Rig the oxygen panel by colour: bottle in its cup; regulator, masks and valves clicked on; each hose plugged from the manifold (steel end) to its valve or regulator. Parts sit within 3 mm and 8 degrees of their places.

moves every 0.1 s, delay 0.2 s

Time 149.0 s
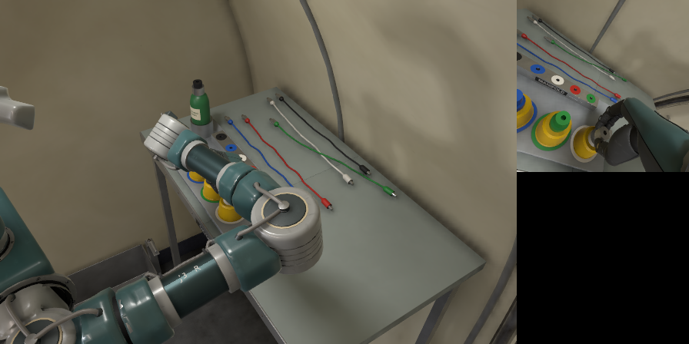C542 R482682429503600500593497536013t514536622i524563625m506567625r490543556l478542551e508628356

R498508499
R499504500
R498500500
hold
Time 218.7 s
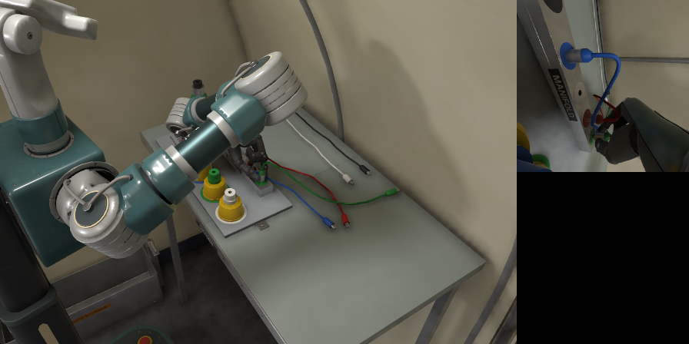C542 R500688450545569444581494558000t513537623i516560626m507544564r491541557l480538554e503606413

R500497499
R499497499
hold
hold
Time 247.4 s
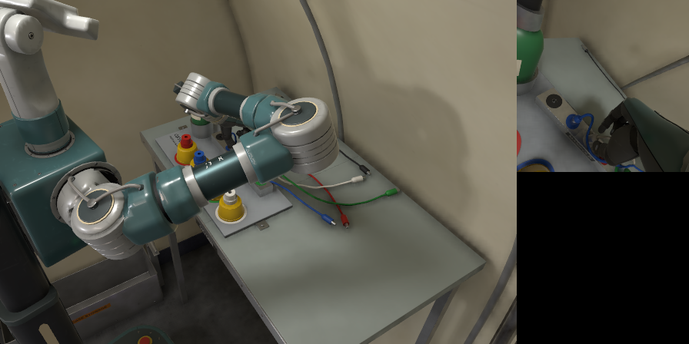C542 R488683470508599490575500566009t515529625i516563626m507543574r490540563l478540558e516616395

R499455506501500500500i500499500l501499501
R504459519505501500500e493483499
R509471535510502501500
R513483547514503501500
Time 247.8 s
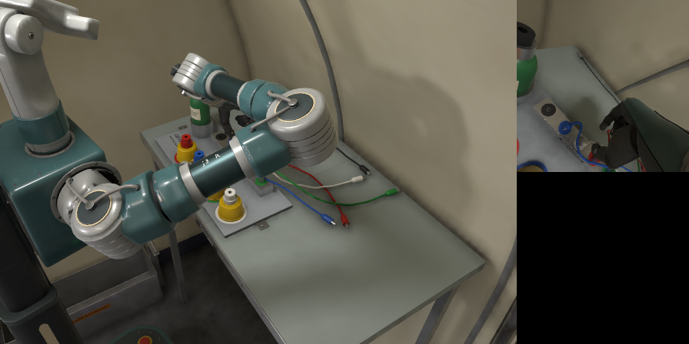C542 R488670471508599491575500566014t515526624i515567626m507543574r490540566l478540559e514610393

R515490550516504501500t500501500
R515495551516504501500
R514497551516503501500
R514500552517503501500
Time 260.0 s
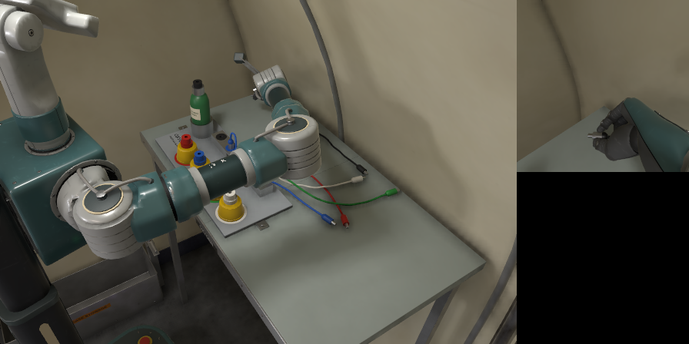C542 R501684531465585539551483584001t516536625i517559627m506545563r490543557l480538554e513634410

R486489482498487485500
R486488483498487485500
R486489483497487486500
R486489482497487486500
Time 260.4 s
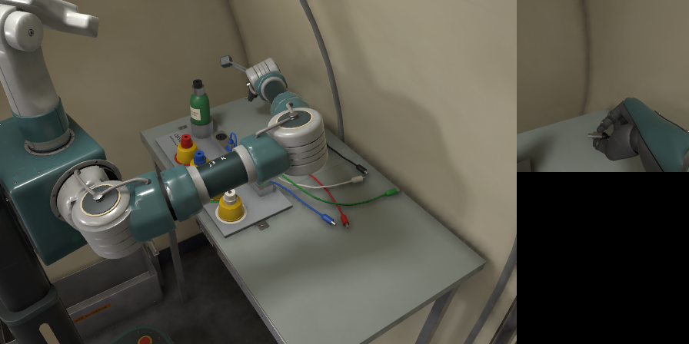C542 R496679524477593530530477593001t516536625i517559627m506545563r490543557l480538554e515628406

R486489482498487486500
R486489482498486485500
R486488482498486485500
R485489482498487485500
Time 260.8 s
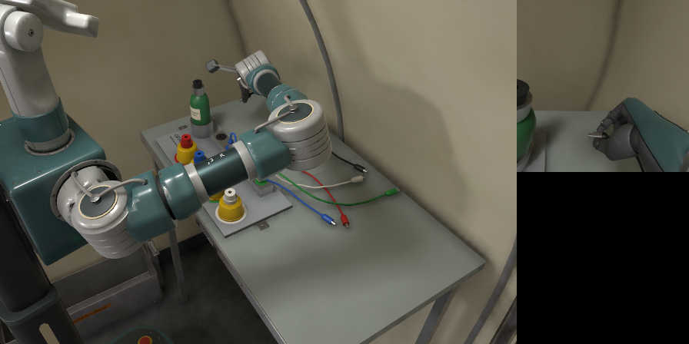C542 R491675517491597524509477597001t516536625i517559627m506545563r490543557l480538554e515621403

R485489481498487485500
R486489482497487485500e497482492
R487489482497487486500e496482493
R486490482497487486500
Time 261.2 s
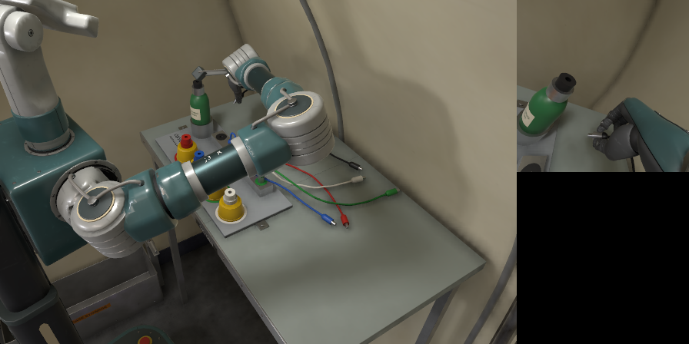C542 R487671509507598521486481597001t516536625i517559627m506545563r490543557l480538554e514615399

R486491481498487485500
R486491481498487485500
R485494480498487486500
R484504480498489488500
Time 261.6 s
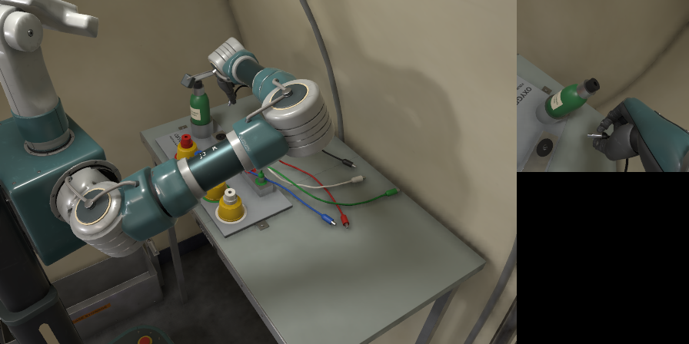C542 R482666502523595520465489593001t516536625i517559627m506545563r490543557l480538554e513608396

R484517480498491491500
R488531486499495495500
R492539493
R495538497
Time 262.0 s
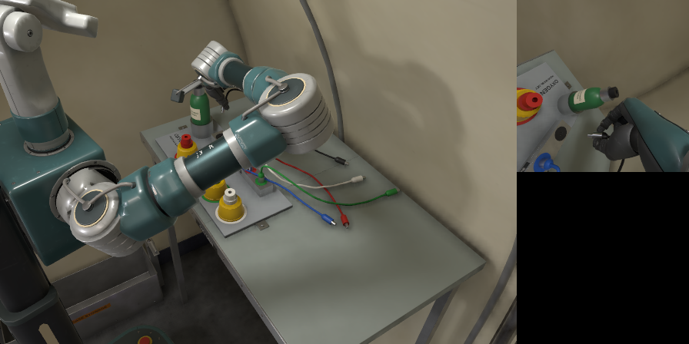C542 R477668494536591522450499587001t516536625i517559627m506545563r490543557l480538554e512605394

R495528499e503514508
R496515499
hold
hold
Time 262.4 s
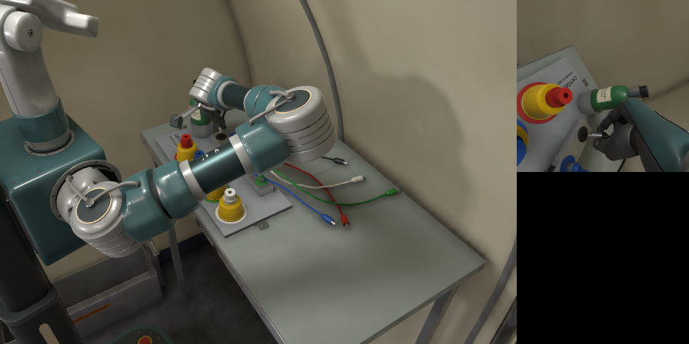C542 R475682492537590522449500586001t516536625i517559627m506545563r490543557l480538554e514612397

hold
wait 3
R499500501
hold
hold
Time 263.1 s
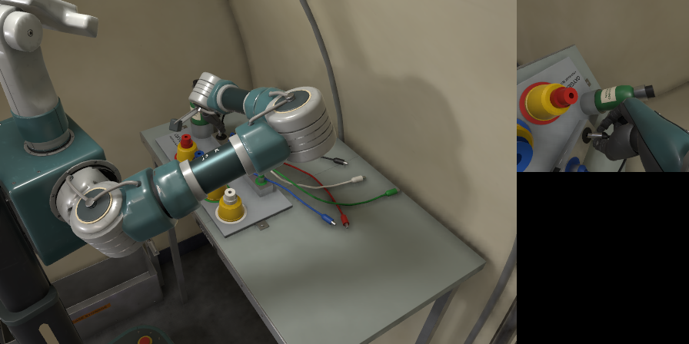C542 R475683492537590522449500586001t516536625i517559627m506545563r490543557l480538554e514612397

hold
R501502498506501505500
R503503497510502509500
R504505498509502508500
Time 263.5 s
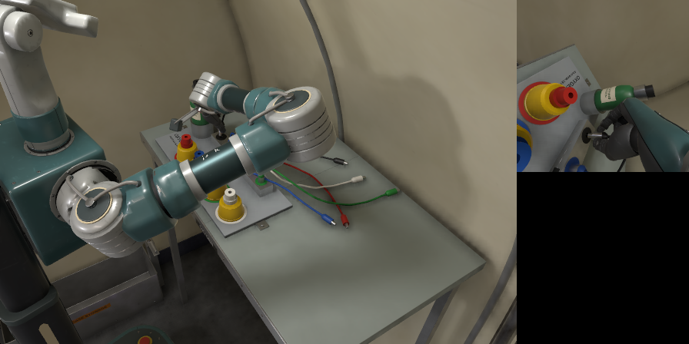C542 R475683492537590523448500586001t516536625i517559627m506545563r490543557l480538554e514612397

R501503502
R499504504
R498503504
hold
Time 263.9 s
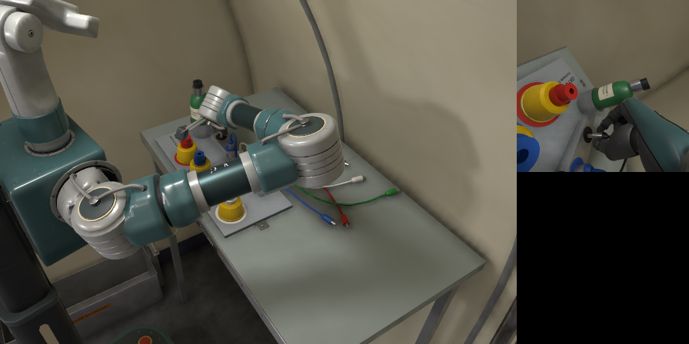C542 R476685492530590531451487586001t516536625i517559627m506545563r490543557l480538554e518620391

hold
hold
hold
R500500501
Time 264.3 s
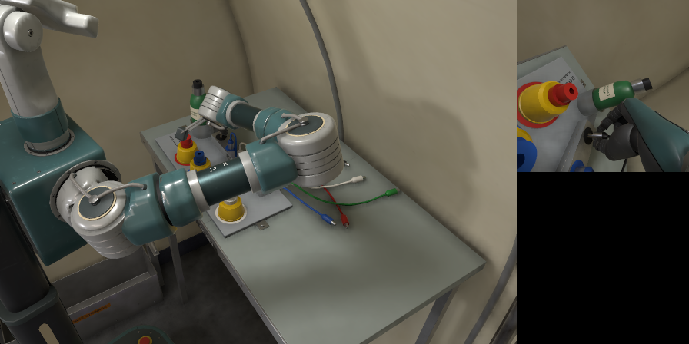C542 R476686493530590531451487586001t516536625i517559627m506545563r490543557l480538554e518621392

hold
R500501501
hold
hold
hold
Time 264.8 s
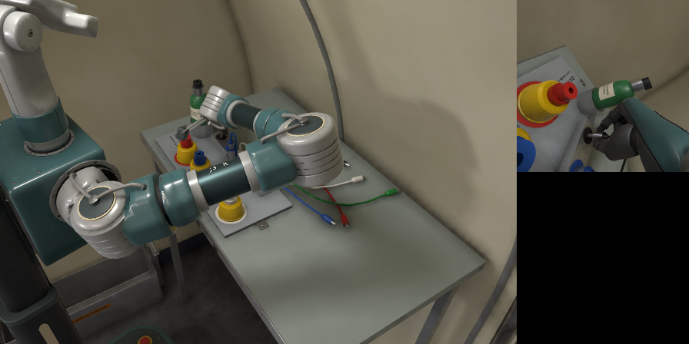C542 R476686493530590531451487586001t516536625i518559627m506545563r490543557l480538554e518621392

hold
hold
hold
hold
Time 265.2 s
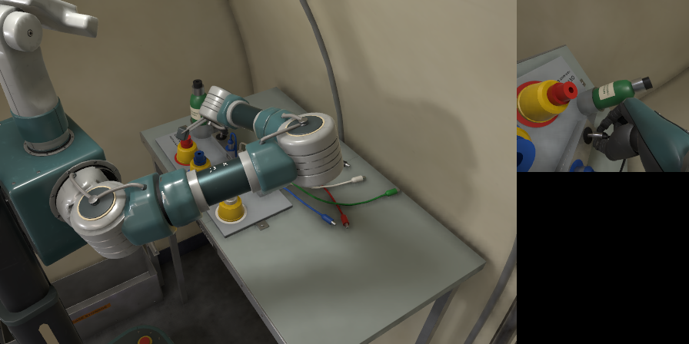C542 R476686493530590531451487586001t516536625i518559627m506545563r490543557l480538554e518621392

R497500499503500494500
R495501498507500488500
R493501497509500486500
R494501497509500486500
R494502498509500485500
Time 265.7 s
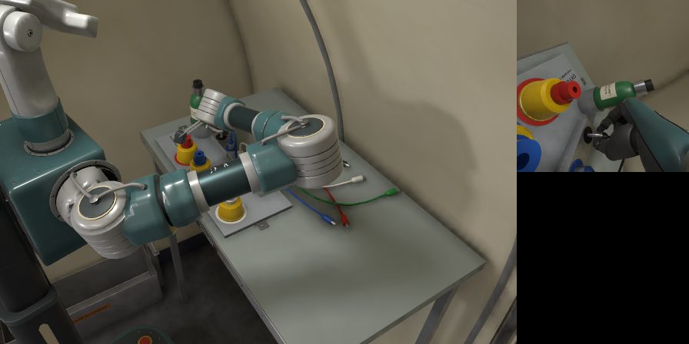C542 R476686493536587534450487585001t516536625i518559627m506545563r490543557l480538554e518623393

R494501498509500486500
R495501499506500491500
hold
R499500500
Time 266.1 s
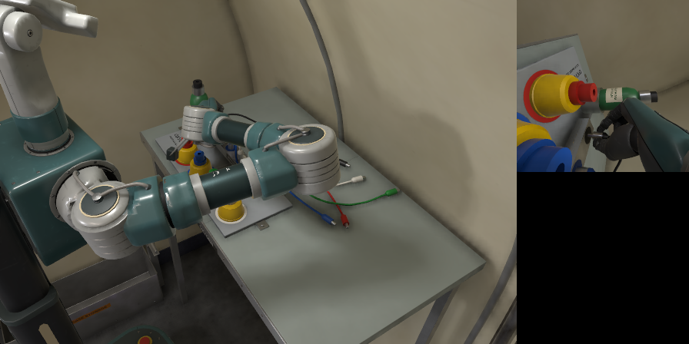C542 R475686492552573544447488584001t516536625i518559627m506545563r490543557l480538554e519629395

hold
hold
hold
hold
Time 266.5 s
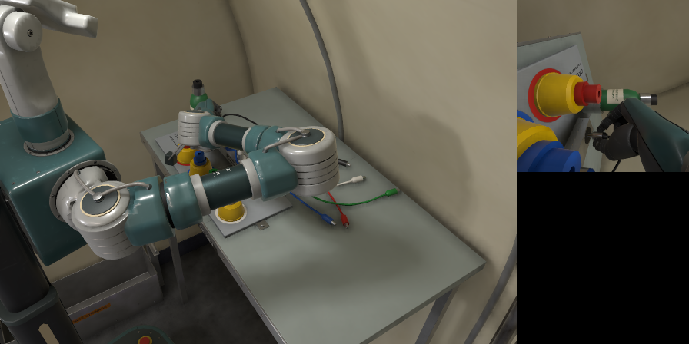C542 R474686492554571545447488584001t516536625i518559627m506545563r490543557l480538554e519630396

hold
R499501500
R498503499
R498505499
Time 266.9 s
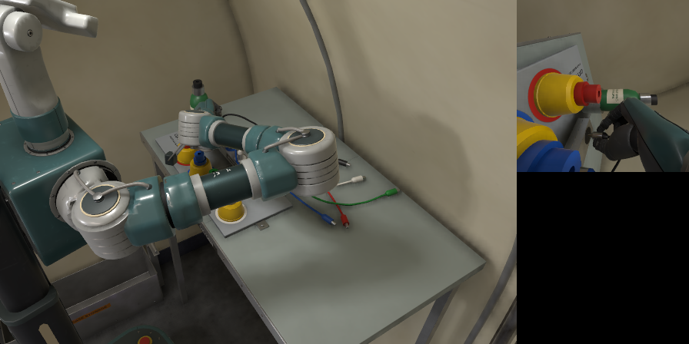C542 R474686492554571545447488584001t516536625i518559627m506545563r490543557l480538554e519630396

R499506499
R499506500
R500507500
R500507500
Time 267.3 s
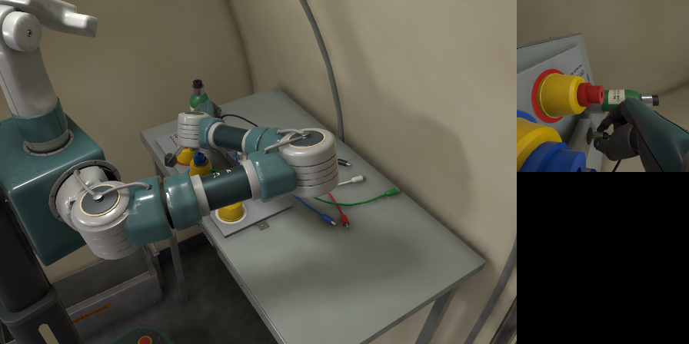C542 R474687492555570546446487583001t514537625i517560627m506545563r490543557l480538554e519631396

R500507499
R500504499
R500500500
R500498500
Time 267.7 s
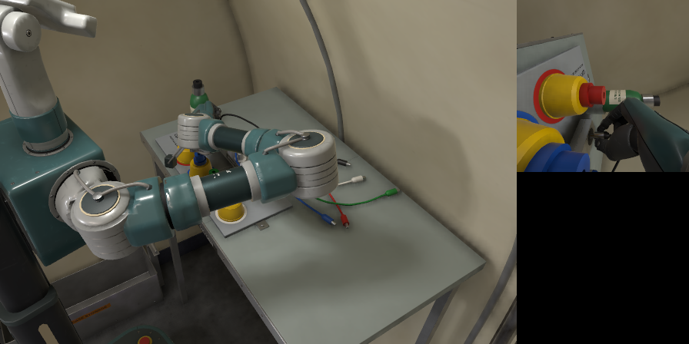C542 R474688492555570546446487583000t513538624i517560627m506545563r490543557l480538554e519632396

R500497500
hold
hold
hold
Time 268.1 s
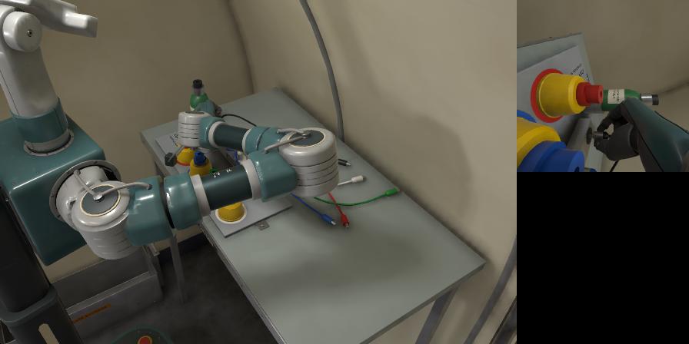C542 R474687492554571545447487584000t515537625i517560627m506545563r490543557l480538554e519631396

R499499500
R499498500
hold
hold
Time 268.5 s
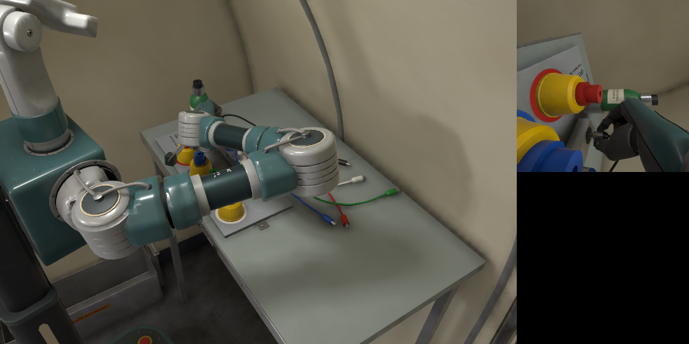C542 R474687492554571545447487584000t515537625i517560627m506545563r490543557l480538554e519631396

hold
hold
R498499500
hold
hold
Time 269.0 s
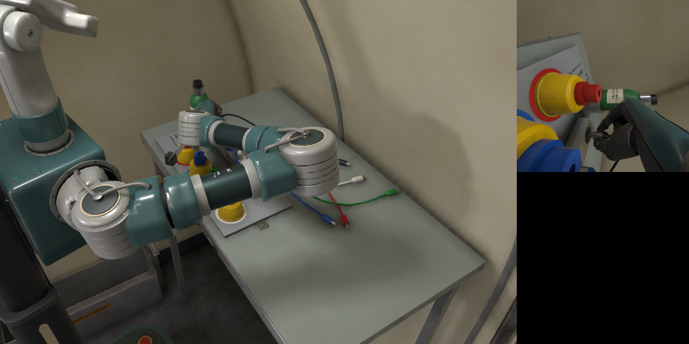C542 R474686492554571545447488584000t515537625i518560627m506545563r490543557l480538554e519630396

hold
R499495501499500501500
R500492501498500504500
R501492502496500508500
R501495502494500511500
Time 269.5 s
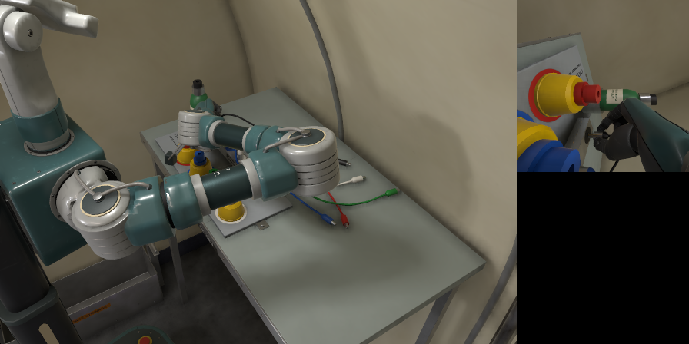C542 R474686492554571545447488584000t515537625i518560627m506545563r490543557l480538554e519630396

R501497502494500513500
R500498502494500512500
R500499501496501508500
hold
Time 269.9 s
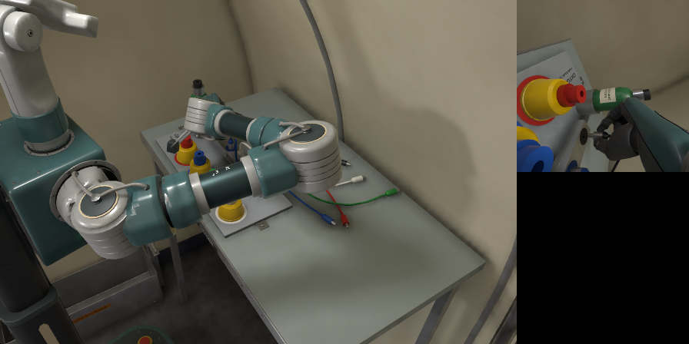C542 R475684492543581540449486585000t515537625i518560627m506545563r490543557l480538554e519625393

hold
hold
R501502498498500503500e501496495
R503505496496500507500e501494492
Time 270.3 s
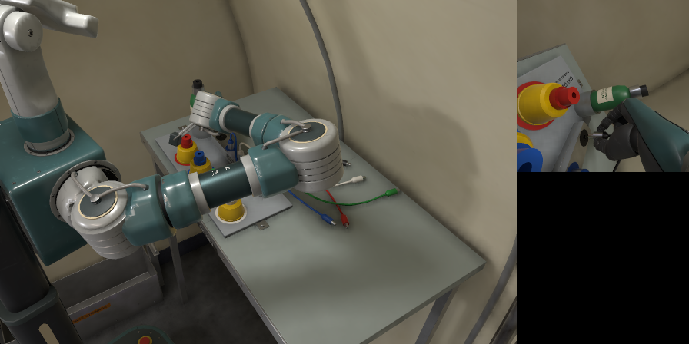C542 R475683493538585537451485586000t515537625i518560627m506545563r490543557l480538554e519624392

R503505498
R501505501
R499503503
R499502503
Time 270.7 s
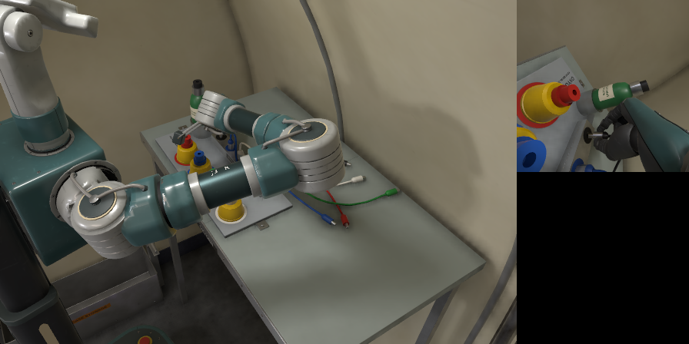C542 R476685491532588534452484586000t515537625i518560627m506545563r490543557l480538554e519623390

hold
hold
hold
R499501501499500501500
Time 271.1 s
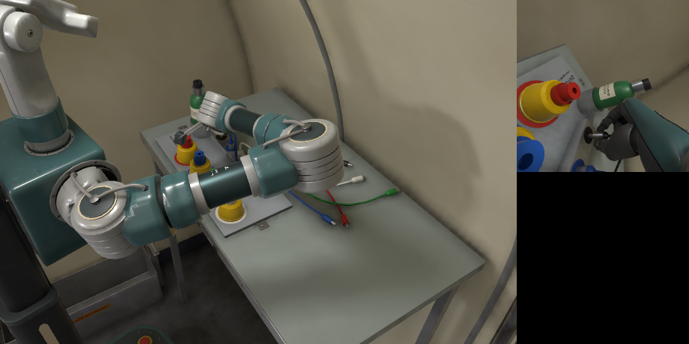C542 R476686492532588534452484586000t515537625i518560627m506545563r490543557l480538554e519623391

R499502501
R499502501
hold
hold
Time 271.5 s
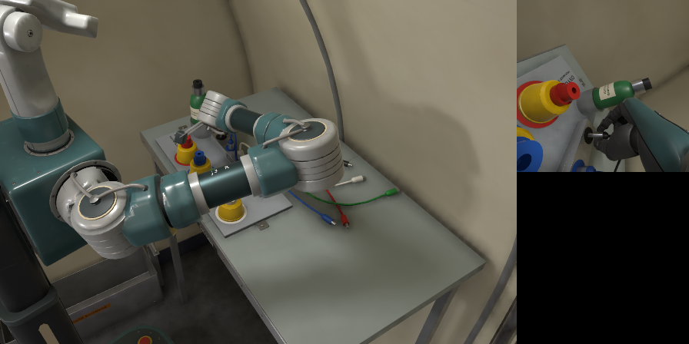C542 R476686493531589534452484586000t515537625i517560627m506545563r490543557l480538554e519623391

hold
hold
R498502498505500496500
R497502497510501492500
R496502495513501491500
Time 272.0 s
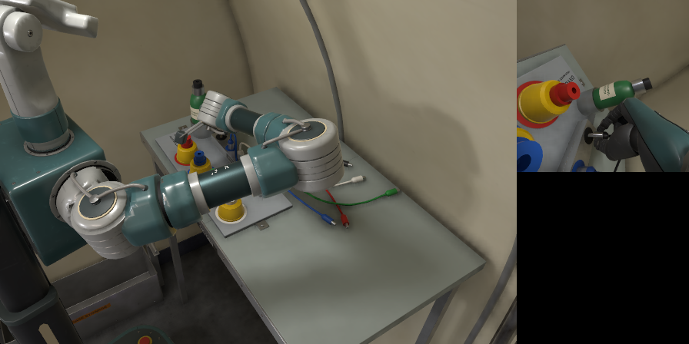C542 R476686493531589534452484586000t514537625i517560627m506545563r490543557l480538554e519623391

R496501496513501491500
R497501497509501494500
R498500499
R499500500501500499500
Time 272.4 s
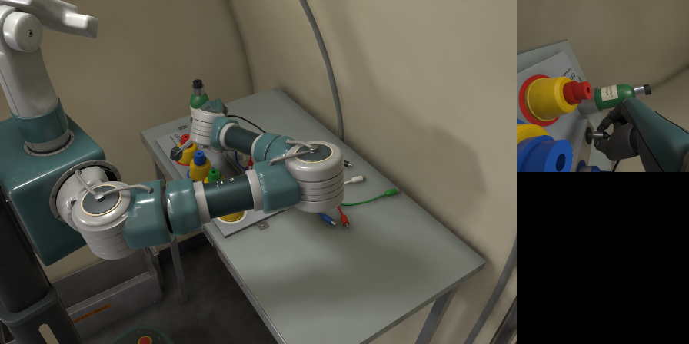C542 R475687492542578547450477583000t515537625i517560627m506545563r490543557l480538554e521633389

hold
hold
hold
R499501500
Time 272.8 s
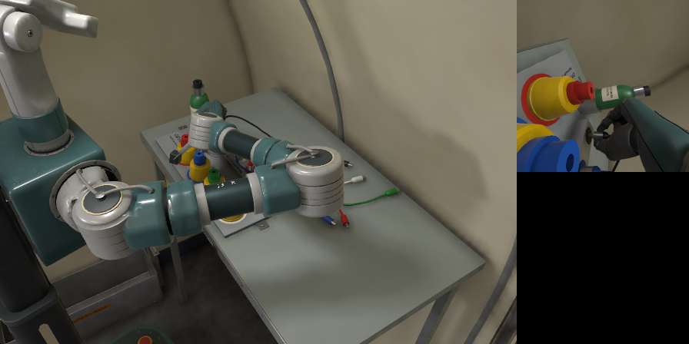C542 R475687491543576548450476583000t515537625i518560627m506545563r490543557l480538554e521635389

R498501500
hold
R497501500
R496501499
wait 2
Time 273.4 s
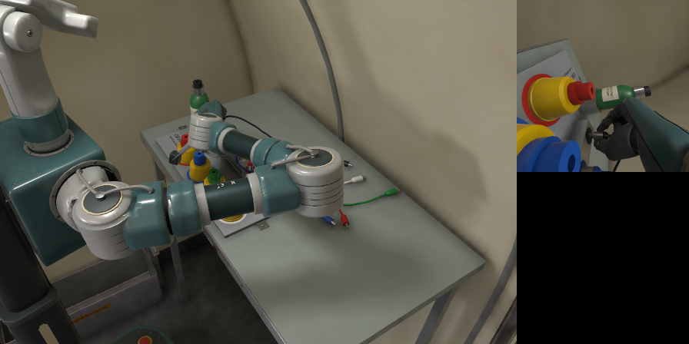C542 R475687491543576548450476583000t514537625i517560627m506545563r490543557l480538554e521636389

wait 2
R498501500
R498502500
R498504500
R498506500
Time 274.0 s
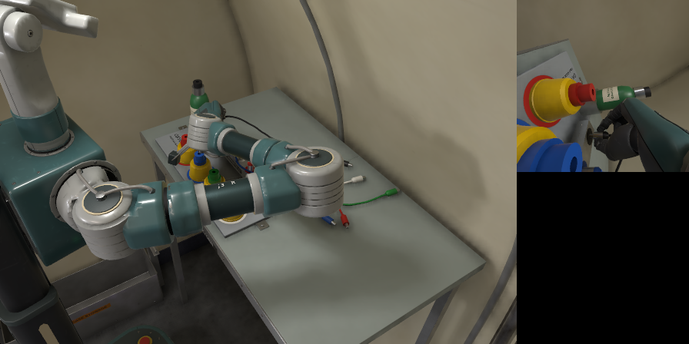C542 R475687491543576548450476583000t514537625i517560627m506545563r490543557l480538554e521636389

R498507500
R498508500
hold
R499507499
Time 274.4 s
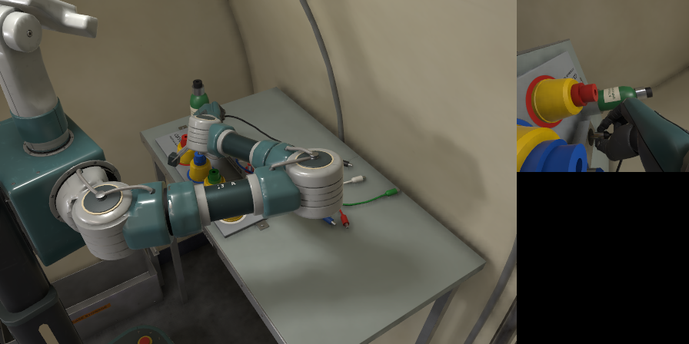C542 R474688491543576549449475583000t512538624i517560627m506545563r490543557l480538554e521637389

R500504499
R500501500
R500498501
R499497500
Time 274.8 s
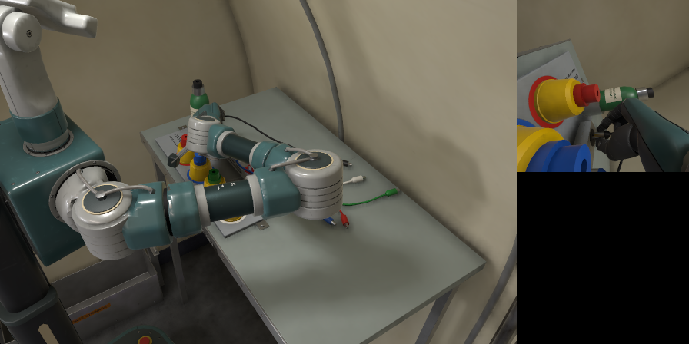C542 R474688491543576549449475583000t511538624i517561627m506545563r490543557l480538554e521638389

hold
R498498500
R498498500
hold
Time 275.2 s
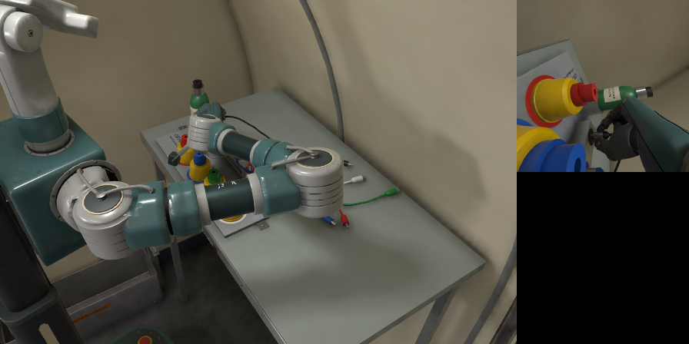C542 R474688491543576548450476583000t513537624i518560627m506545563r490543557l480538554e521636389

hold
R498499500t502508497i501491497l499500500
R498500500t500501500i500501500l500500501
Rt500499500l501500500
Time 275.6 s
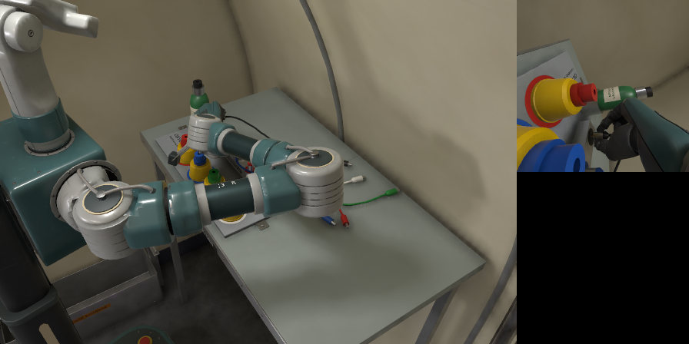C542 R474688491543576548450476583000t513537625i518560627m506545563r490543557l480538554e521636389

R498499499t500499500i500502500l501500500
R499496500496503503500t500499500i500502500
R500493502492507506500t500498500i500503500
R501490503489509508500t501493500i499506499m500499504r500499502l500500502
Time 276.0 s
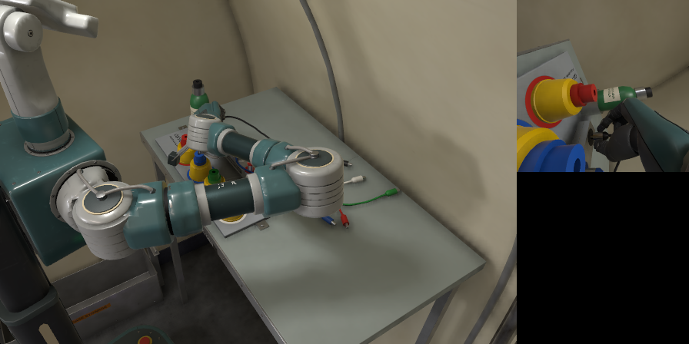C542 R474687491543577548450476583004t513535625i518562627m506545563r490543557l480538554e521636389

R501490502488509508500i498503499m500499506r500498506l500500503
R501490501489509509500t502496500i498501499m500500507r500499504
R500491501490509509500i498499499m500500506r500497504
R500494502490508510500m500500505r500498503l500500501
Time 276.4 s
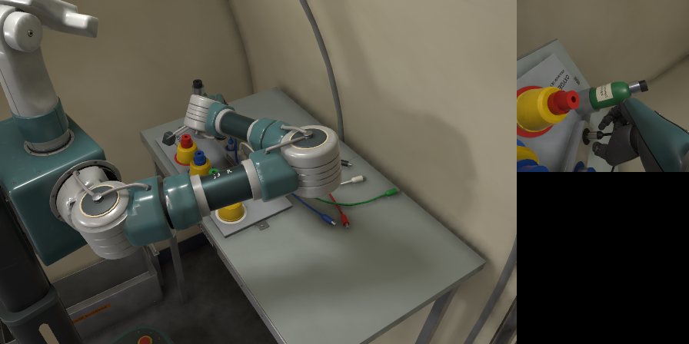C542 R475684491538587531463484591011t514529625i517567626m506544567r490541560l479538556e519628393

R500497502490508510500i499499500m500499504r500498503l500500501
R500499503490508511500m500500502r500501503l500500501
R500499503491508511500t500500499i500499500m500500501r500500502l500501501
R500499504492508511500r500501502
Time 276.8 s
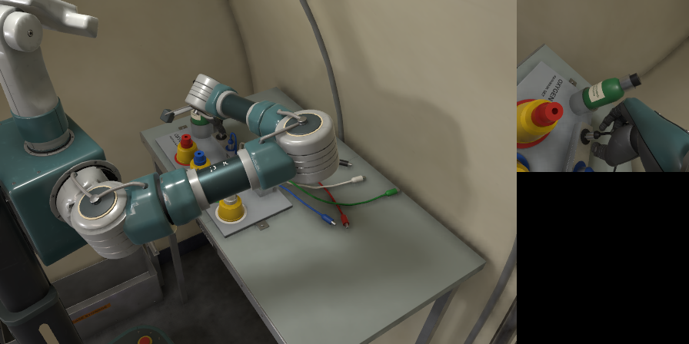C542 R475682491528595515476492597011t515529625i515566626m507543573r490539564l479538557e517622396

R500499504493507511500l500501501
R499499503495505508500l500500501
hold
hold
